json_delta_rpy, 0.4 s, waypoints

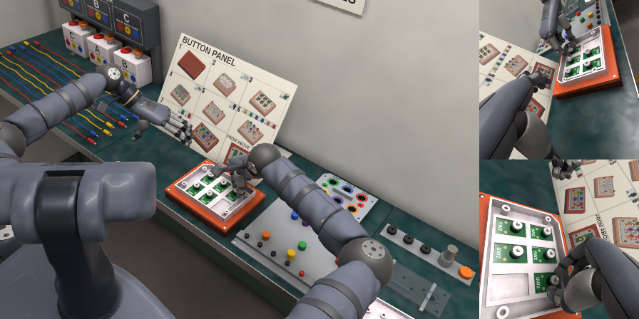R 594 82 896, 1 1 -100, 65 76 1, 8, tips 15 32 124, 16 65 125, 6 44 69, -9 41 61, -21 40 55. L 595 330 932, 5 -17 -98, -28 94 -17, 96, tips 16 33 110, 21 -126 110, 4 -127 112, -12 -128 108, -30 -122 87. Camera -136 -293 1724, 67 34 -66, 51 -86 6

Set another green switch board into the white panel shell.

{"right": {"position": {"x": 0.4, "y": -2.7, "z": 14.1}, "rotation": {"roll": -0.1, "pitch": 0.0, "yaw": 0.0}, "grip": 0.16, "thumb": {"thumb_x": -0.5, "thumb_y": -6.4, "thumb_z": 1.2}, "index": {"index_x": 0.0, "index_y": 2.9, "index_z": 0.0}, "middle": {"middle_x": 0.9, "middle_y": -0.1, "middle_z": -0.5}, "ring": {"ring_x": 0.0, "ring_y": -0.1, "ring_z": -0.1}, "little": {"little_x": 0.4, "little_y": -0.8, "little_z": 0.7}}, "left": {"position": {"x": 0.0, "y": -0.4, "z": -0.2}, "thumb": {"thumb_x": -0.1, "thumb_y": 0.1, "thumb_z": -0.1}, "index": {"index_x": -0.1, "index_y": 0.1, "index_z": 0.0}, "middle": {"middle_x": 0.0, "middle_y": -1.0, "middle_z": -0.4}, "little": {"little_x": 0.1, "little_y": -0.2, "little_z": 0.1}}}
